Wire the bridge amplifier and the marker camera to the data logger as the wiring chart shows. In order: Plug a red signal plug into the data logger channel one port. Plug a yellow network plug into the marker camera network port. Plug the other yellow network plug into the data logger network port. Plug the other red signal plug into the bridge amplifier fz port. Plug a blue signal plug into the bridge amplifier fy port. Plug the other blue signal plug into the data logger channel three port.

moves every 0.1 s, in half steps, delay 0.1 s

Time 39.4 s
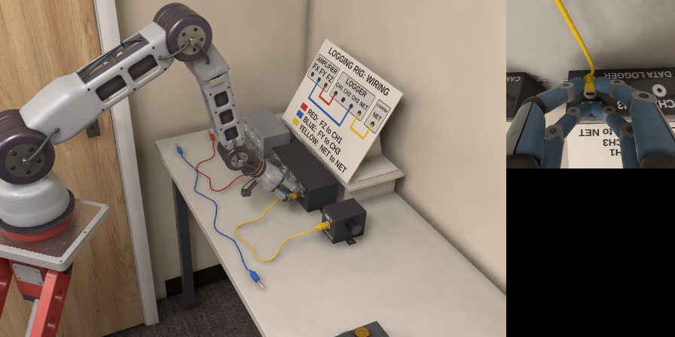C535 R525758588563573528459500591010t519486646i518512645m482505646r482496646e459622555

R509500504i500465478m500463473r500537473
R509500504t500525486
R509500504502500498500
R507500503505500487500
R502500500511500475500
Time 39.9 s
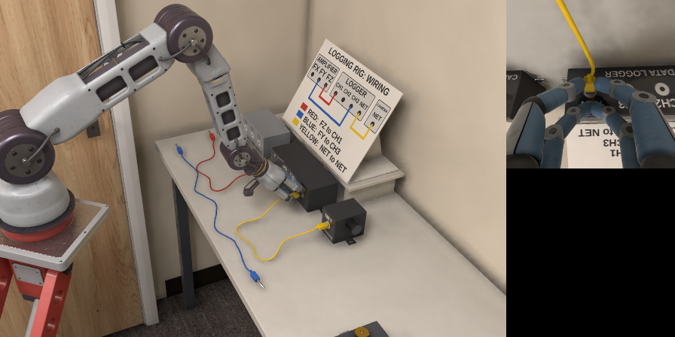C535 R527758589563572528459500591009t519487645i518512645m482505646r482496646e460623555

R500500500514500469500
R500500500516500466500
R500500500515502464500
R498502498515502464500
R500500500515500464500
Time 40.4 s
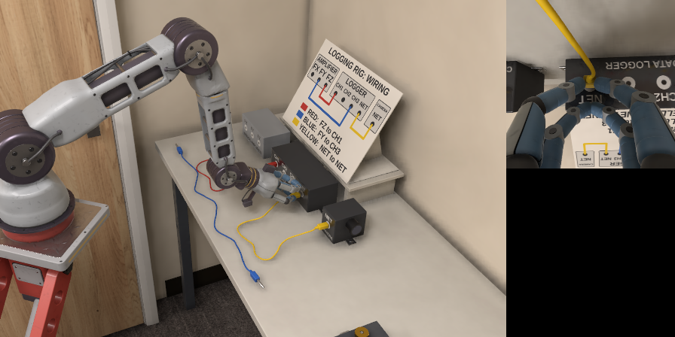C535 R527758589579549535460499591009t519487645i518512645m482505646r482496646e463633558

R500500500516500466500
R504500501510500478500
R511500504
R516498507
R518498509
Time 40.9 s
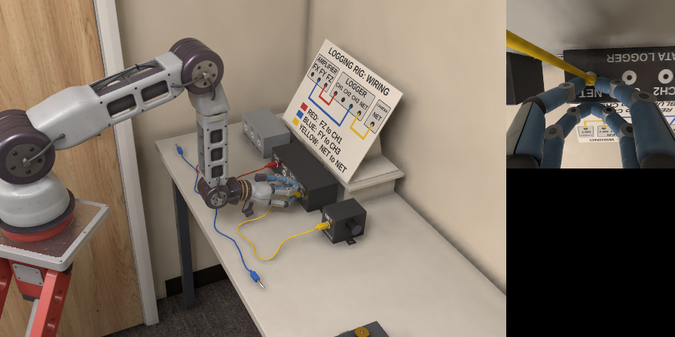C535 R527758589588528539459499591009t519487645i518512645m482505646r482496646e465645560

R522498510
R524498509
R520500508500500500500
R522498510
hold
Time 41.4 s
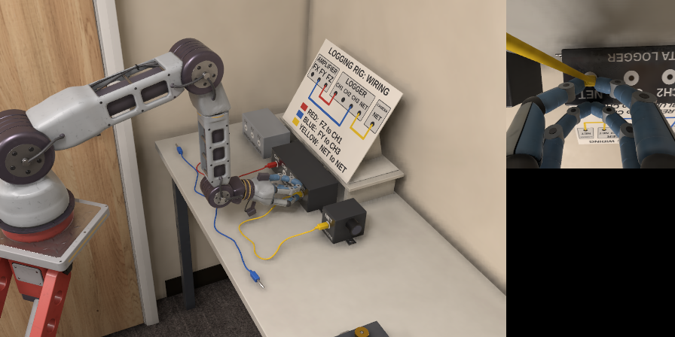C535 R529758589587529539459499591009t519487645i518512645m482505646r482496646e465644560

hold
hold
R513498505
R507500503
R502500500
R498500498
